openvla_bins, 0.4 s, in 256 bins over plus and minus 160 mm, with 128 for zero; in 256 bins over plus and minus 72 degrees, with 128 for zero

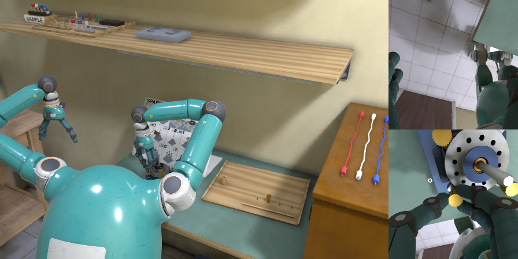R -200 150 1517, 5 90 44, 78 24 -58, 7, tips 0 -13 146, 12 11 146, -12 12 146. L -563 34 1497, 0 89 46, 98 10 -20, 126, tips 0 75 145, 12 -74 147, -12 -74 147. Camera 1815, 0 -89 -46

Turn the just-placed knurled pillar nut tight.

127 130 129 128 134 131 0 128 140 121 128 119 123 128 118 123 128 128 128 128 128 128 255 128 128 128 128 128 128 128 128 128
